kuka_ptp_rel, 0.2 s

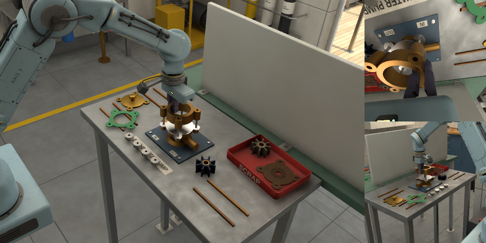R joints 18 31 7 92 -23 67 -28, 582 -119 104, 0 0 -100, 0 100 0, 10. Torso joints 479. Base. Camera 31 -811 717, 52 61 -60, 78 -63 4

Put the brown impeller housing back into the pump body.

PTP_REL {A1 -0.02, A2 0.39, A3 -0.03, A4 0.23, A5 0.18, A6 -0.74, A7 0.29}
GRIP(0.0)
